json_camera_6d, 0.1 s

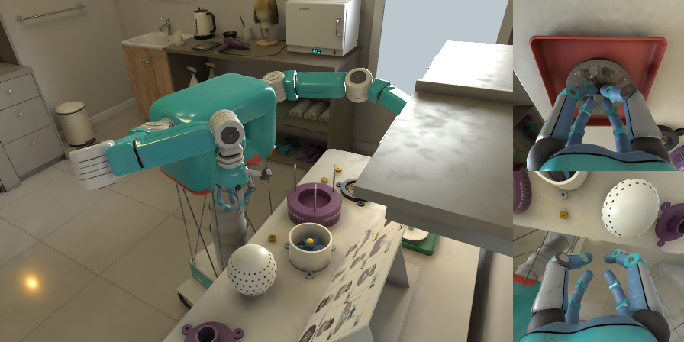R -53 84 914, 6 83 55, -91 27 -31, 28, tips 0 -21 123, 20 0 123, 0 21 123, -21 0 123. L 570 31 1263, 6 84 54, 15 53 -83, 10, tips 0 13 122, 12 0 123, 0 -11 123, -12 0 123. Base. Camera 783, -6 -83 -55
{"right": {"position": [-0.053, 0.084, 0.914], "rotation": [0.404, 0.485, -0.776, -0.912, 0.272, -0.306], "gripper": 0.028, "thumb": [0.000, -0.021, 0.123], "index": [0.020, 0.000, 0.123], "middle": [0.000, 0.021, 0.123], "ring": [-0.021, 0.000, 0.123]}, "left": {"position": [0.570, 0.031, 1.263], "rotation": [0.987, -0.129, 0.095, 0.150, 0.532, -0.833], "gripper": 0.010, "thumb": [0.000, 0.013, 0.122], "index": [0.012, 0.000, 0.123], "middle": [0.000, -0.011, 0.123], "ring": [-0.012, 0.000, 0.123]}, "base": [0.000, 0.000, 0.000]}

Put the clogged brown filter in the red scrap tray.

{"right": {"position": [-0.052, 0.084, 0.914], "rotation": [0.404, 0.484, -0.776, -0.913, 0.272, -0.306], "gripper": 0.028, "thumb": [0.000, -0.021, 0.123], "index": [0.020, 0.000, 0.123], "middle": [0.000, 0.021, 0.124], "ring": [-0.021, 0.000, 0.123]}, "left": {"position": [0.570, 0.031, 1.263], "rotation": [0.987, -0.129, 0.095, 0.150, 0.532, -0.833], "gripper": 0.018, "thumb": [0.000, 0.017, 0.122], "index": [0.016, 0.000, 0.123], "middle": [0.000, -0.016, 0.123], "ring": [-0.017, 0.000, 0.123]}, "base": [0.000, 0.000, 0.000]}
